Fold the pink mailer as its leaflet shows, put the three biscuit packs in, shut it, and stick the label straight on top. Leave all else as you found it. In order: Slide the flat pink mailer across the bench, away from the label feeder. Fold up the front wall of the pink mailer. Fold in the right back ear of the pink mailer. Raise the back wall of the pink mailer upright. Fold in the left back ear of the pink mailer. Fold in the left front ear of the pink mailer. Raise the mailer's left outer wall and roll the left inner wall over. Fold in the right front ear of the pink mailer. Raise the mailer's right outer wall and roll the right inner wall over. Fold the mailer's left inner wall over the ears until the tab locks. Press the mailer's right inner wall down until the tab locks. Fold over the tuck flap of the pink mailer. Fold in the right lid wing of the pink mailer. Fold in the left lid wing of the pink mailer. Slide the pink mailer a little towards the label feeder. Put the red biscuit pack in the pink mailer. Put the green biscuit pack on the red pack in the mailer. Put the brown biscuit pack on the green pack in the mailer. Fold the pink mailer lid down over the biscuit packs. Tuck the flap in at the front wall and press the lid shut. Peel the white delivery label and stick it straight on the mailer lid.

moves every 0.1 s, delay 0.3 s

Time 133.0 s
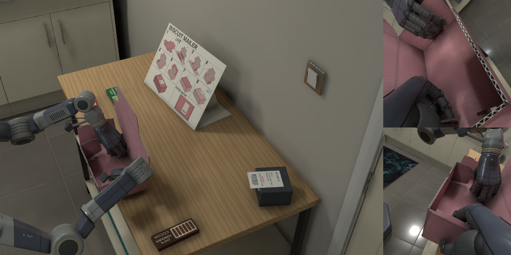C540 R436806521478597490459500591011t517545622i521571625m504572624r488573621l473585609e410788458 L425812579509597524436487576012t512474626i520461612m504433622r488427622l472426609e339793590

hold
hold
R500498500
R500497500
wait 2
Rt498523488r500496499l499499500
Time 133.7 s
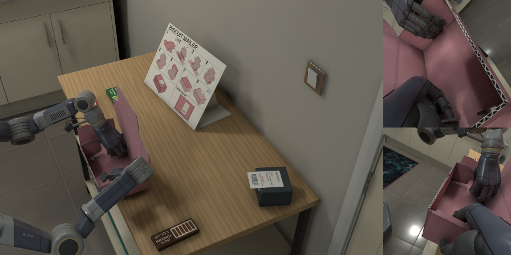C540 R437805521478597490459500591011t516545622i520570625m504572624r488573621l473584609e410787459 L425812579509597524436488576012t512474626i520460612m504433622r488427622l472426609e339793590

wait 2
R502501498 L498513501
R503502496 L500509501
R502502495t499522489i500477492m501492497r501495499l501499500 L501504502
R500503496 L501501502
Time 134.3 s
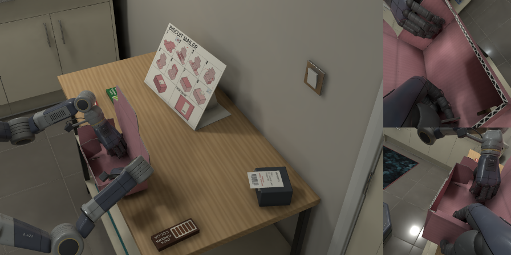C540 R437805521478597490459500591011t515545622i520570625m504572624r487573621l472583609e410787459 L425812579509597524436488576012t513474626i520460612m504433622r488427622l472426609e339793590

R500503497 L501500502m500497502
R499503498 Lt502494499i500506496
Lt502493499m500499501
hold
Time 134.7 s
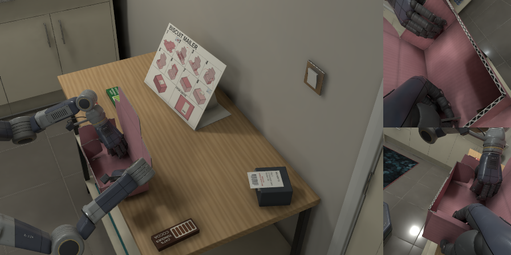C540 R438806520478597490460500592011t515545622i520570625m504571624r488572621l473582609e410788458 L426812580508597523437487576011t515471625i520459613m504430623r488427622l472426609e340792590

hold
R499504499 Li500507495
R499508499
R499509499
R499509499
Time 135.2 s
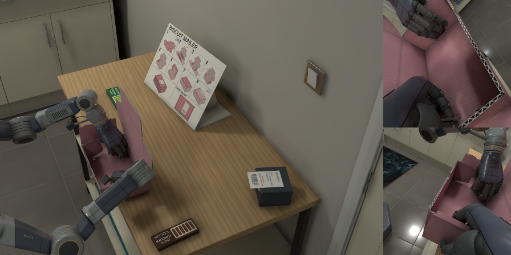C540 R438807520478597490460500592011t515545622i520570625m504571623r488572621l473582609e410788458 L426812580508597523437487576011t515470626i520459613m504430623r488427622l472426609e340792590

R499512499
R499514499 Lt503492498
R499514499t505529483i500482495m500496500l500499500
hold
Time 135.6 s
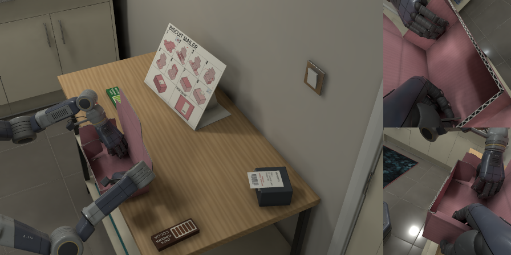C540 R438809520478597491460500591010t515544622i520569625m504570623r488571621l473582609e409789457 L426812580508597524437486576011t515471626i520459613m504429624r488427622l472426609e340792590

L500501500t503492499
hold
Rt503522488i500486496m500497499l500499500
R499506501498500500500t501508497i500495499m500499500r500499500
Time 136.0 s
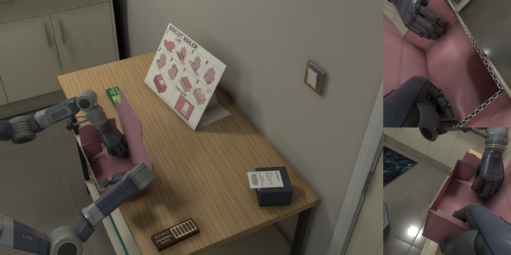C540 R438809520479597492459499591009t516545622i521569624m505571623r488571621l473581609e409789457 L426812580508597524437486576011t515471625i520459613m504429624r488427622l472426609e340792590

R500501502499500500500t500499500i500501500m500501500r500501500l500501500
R499500502t500498500i500501500m500502500r500502500l500503500
R499500501t499498500i500502500m500503500r500503500l500503500
R498499501t500498499i500503500m500503500r500504500l500504500
Rt499477501i499513500m500513501r500509500l500511498
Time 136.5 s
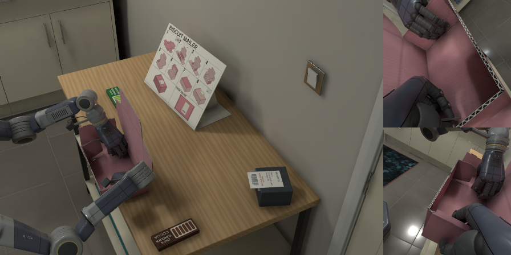C540 R438809521479597492459499591013t516543623i521571625m505572624r488572621l473581609e409789458 L426812580507597524437486576011t515471626i520459613m504429624r488427622l472426609e340792590

R498499500t499462501i499523500m500520502r500518500l500516495e502497498
R498498500t499464501i500523500m500525501r499520500l500514494
Rt500482500i500511500m500513500r499517499
R498498501i500499500m500501499r499511499l499502499
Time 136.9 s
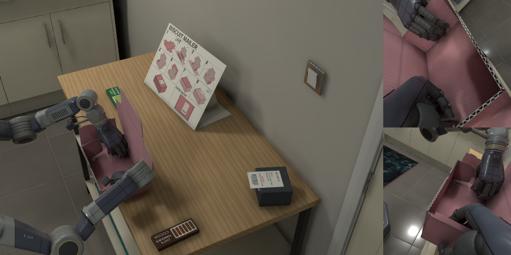C540 R438809521479597491459499591029t516534623i521577625m505579624r488578621l473589609e409789458 L426812580507597523437486576011t515471626i520459613m504429624r488427622l472426609e340792590

R498498501499500501500i500494500m500494500r499507499l499499501
Rm499494500r500498501l499498501
R499498500i501497500m499495500r500492501l500496502
R499498500r500490501l500496502
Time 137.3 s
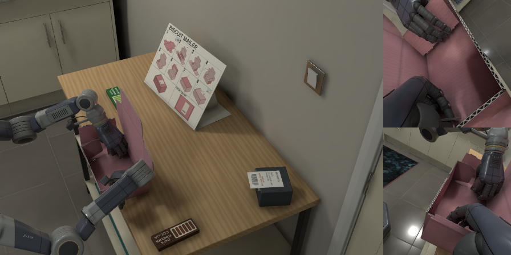C540 R437808521479597491459499591082t515501624i521597625m504600625r487602621l473600604e409788457 L426812580507597523437486576011t515471626i520459613m504429624r488427622l472426609e340792590

R498498500500501500500m500497500r500493500l500496502
hold
R501499496
R503500493
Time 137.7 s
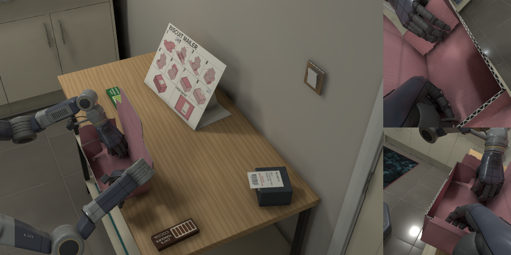C540 R437807522478597490459500591077t515501624i521592625m504594625r487596622l472596606e410788458 L426812580507597523437486576011t515471626i520459613m504429624r488427622l472426609e340792590

R502504494
R500509498m500499500r500498500
R499511500
R499512500m501500500
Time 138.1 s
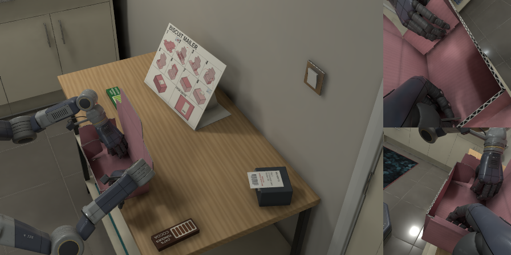C540 R437807520478597490460500592076t515501624i522592625m504593625r487594621l472594608e410788457 L426812580507597523437486576011t515471626i520459613m504429624r488427622l472426609e340792590

R499514499m500501500
R499516497498500501500
R499515497r501499501
Rm500499500
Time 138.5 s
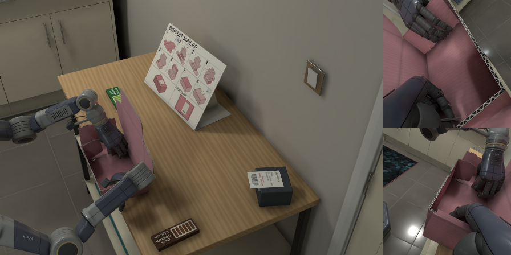C540 R438810520479597492460499591076t515501624i522592625m504593625r487593621l472594608e409790457 L426812580507597523437486576011t515471626i520459613m504429624r488427622l472426609e340792590

hold
hold
R499512495t501508500i499492500m500492500r499494499
Rt503523500i500485501m500488501r499484500
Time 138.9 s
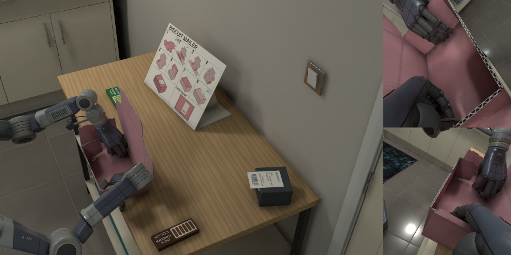C540 R438811521482598492459499591077t515501624i522592625m504594625r488593622l471594608e408790456 L426812580507597523437487576011t515470626i520459613m504429624r488427622l472426609e340792590

Rt502525501i502493502m498493503r496489502
Rt503531497i503484499m500484497r497484498
Rt503529494i502484498m499484497r497484497
Rt504529492i500484498r498484497
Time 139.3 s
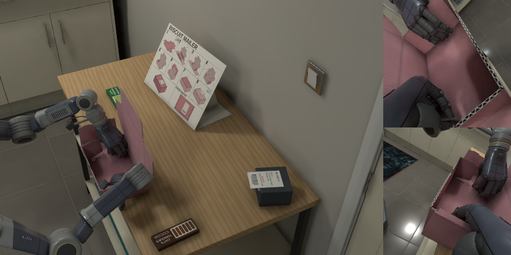C540 R438811521483598492459500591060t517511625i521585625m504587625r487586622l471594608e408790456 L426812580507597523437487576011t515470626i520459613m504429624r488427622l472426609e340792590

Rt504524491i498485496r501485496
Rt504529487i497485496r503486495
Rt502529486i497485495
hold
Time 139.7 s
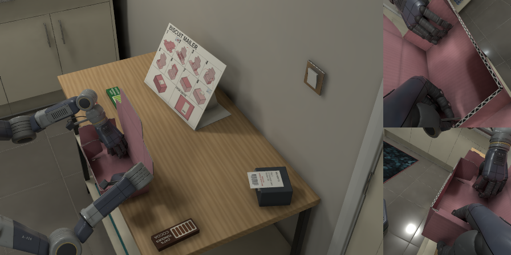C540 R438811521483598492458500591015t520541623i524570625m503571623r483570621l470593608e408790456 L426812580507597523437487576011t515470626i520459613m504429624r488427622l472426609e340792590

hold
R499506497t498508497i499502501m501500503r504502502l503497501
R498501498t496494501m501499502l503496501
R498497499t496494501i499501500m501497501
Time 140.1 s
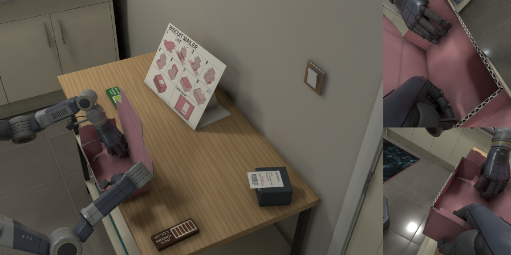C540 R438811521483598491457501590011t519543623i522568625m503570623r484568620l469593608e409790457 L426812580507597523437486576011t515470626i520459613m504429624r488427622l472426609e340792590

R498493499t498503499i499495499m501499500l501491500
R498492499t501519492i499487497m501495498r500496499l501484500
R498492500t504532483i499481494m500491496r500494498l500481500
R499492502t505532481i499480493m500491496r500494498
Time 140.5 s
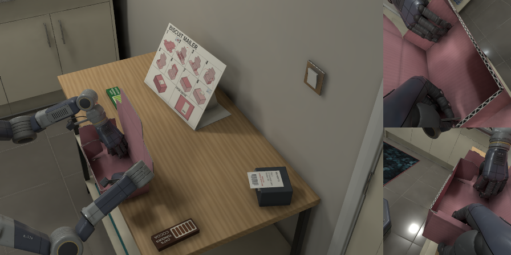C540 R437810521480597490459501591017t516538624i521570626m504570626r488571622l472588609e409789457 L426812580507597523437486576011t515471626i520459613m504429624r488427622l472426609e340792590

R499493502t505531483m500493498
R499495501t504529483
Ri500483494r500497500
hold
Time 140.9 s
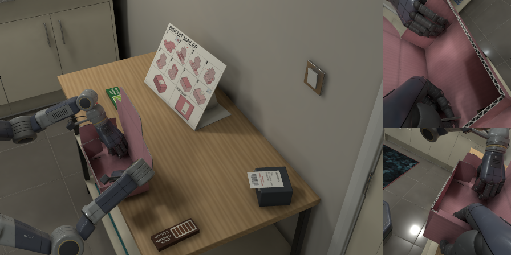C540 R437807521479597490459501591007t515544622i520565625m504566624r488567621l472568609e410788458 L426812580507597523437487576011t515470626i520459613m504431623r488427622l472426609e340792590

Rl501498499
Rr500496499
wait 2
R500503498
R501508496
R501510497
